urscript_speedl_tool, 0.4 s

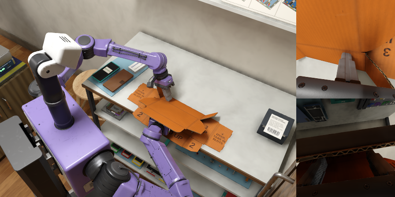R 91 1111 809, 39 42 82, -91 0 42, 90. L 102 1087 905, 30 91 -30, -60 42 68, 0. Base. Camera 1131, 0 77 64, 100 0 0

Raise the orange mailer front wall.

speedl(in_tool([0.001, 0.001, -0.001, 0.00, 0.00, 0.00]), a=5) # right
rq_move(11) # right
speedl(in_tool([-0.001, 0.000, 0.001, 0.00, 0.00, 0.00]), a=5) # left
rq_move(255) # left
set_base([0.000, 0.000, -0.002])
